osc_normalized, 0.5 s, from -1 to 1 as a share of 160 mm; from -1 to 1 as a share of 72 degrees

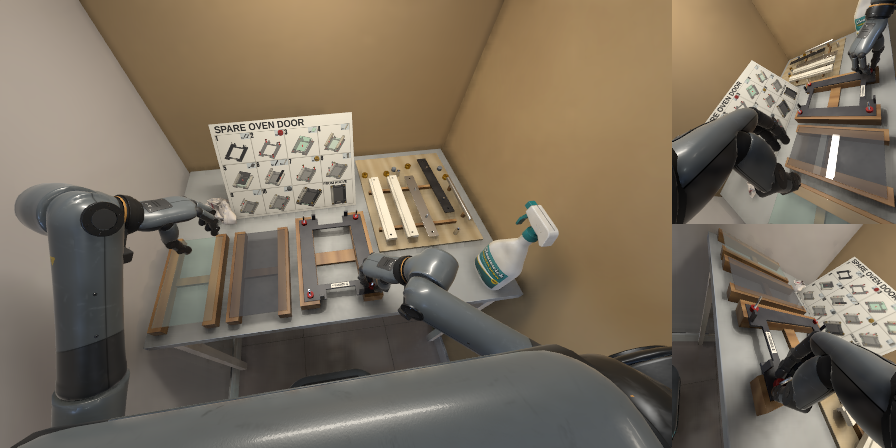R 363 -141 28, 0 0 -100, 71 70 0, 10, tips 17 32 123, 25 59 125, 6 58 125, -13 42 59. L 449 241 207, 0 -1 -100, -70 71 -1, 45, tips 17 -16 124, 26 -78 124, 6 -78 124, -15 -78 121. Base. Camera 121 -10 674, 57 -8 -82, -14 -99 0

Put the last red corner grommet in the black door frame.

[0.000, 0.001, -0.027, 0.000, 0.000, 0.000, 0.77, -0.003, -0.055, 0.013, 0.000, 0.036, 0.010, 0.000, 0.026, 0.012, 0.000, 0.000, 0.000, 0.000, 0.000, 0.000, 0.000, 0.000, 0.000, 0.06, 0.000, 0.000, 0.000, 0.000, 0.000, 0.000, 0.000, 0.000, 0.000, 0.000, 0.000, 0.000, 0.000, 0.000, 0.000]
